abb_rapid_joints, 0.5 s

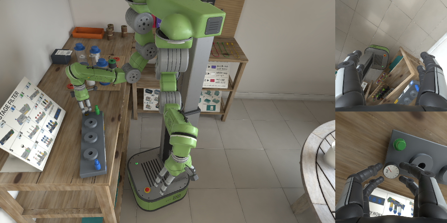R joints -6 -14 39 89 61 -148 -30, 434 -158 89, 0 0 -100, -12 99 0, 36, tips 18 -26 146, 18 26 146, -18 26 147, -18 -26 146. L joints 73 -43 96 65 106 164 -136, 180 511 222, 0 0 -100, 98 19 0, 126, tips 18 74 147, 18 -74 147, -18 -74 147, -18 74 147. Torso joints 831. Base. Camera 431 861 965, -35 -65 -68, -91 41 8
T_ROB_R: MoveAbsJ [-6.2,-14.3,38.6,88.6,60.6,-148.4,-30.0], vmax, fine, tool0;
T_ROB_R: g_MoveTo 36.1;
T_ROB_R: Set_thumb [18.3,-26.1,146.5];
T_ROB_R: Set_index [18.4,26.0,146.1];
T_ROB_R: Set_middle [-18.4,26.4,146.9];
T_ROB_R: Set_ring [-18.4,-25.9,146.4];
T_ROB_L: MoveAbsJ [72.6,-42.9,96.3,64.5,105.8,164.0,-135.5], vmax, fine, tool0;
T_ROB_L: g_MoveTo 126.1;
T_ROB_L: Set_thumb [18.4,74.0,146.6];
T_ROB_L: Set_index [18.4,-74.1,146.5];
T_ROB_L: Set_middle [-18.4,-74.1,146.5];
T_ROB_L: Set_ring [-18.4,74.1,146.5];
Set_torso [830.7];
Set_base [0.0,0.0,0.0];

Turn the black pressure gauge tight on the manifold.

T_ROB_R: MoveAbsJ [-6.3,-8.9,28.1,94.8,63.4,-151.8,-87.4], vmax, fine, tool0;
T_ROB_R: g_MoveTo 35.9;
T_ROB_R: Set_thumb [18.1,-25.7,146.6];
T_ROB_R: Set_index [18.4,25.7,146.2];
T_ROB_R: Set_middle [-18.4,25.5,146.2];
T_ROB_R: Set_ring [-18.4,-25.1,146.4];
Set_base [0.1,0.2,0.0];
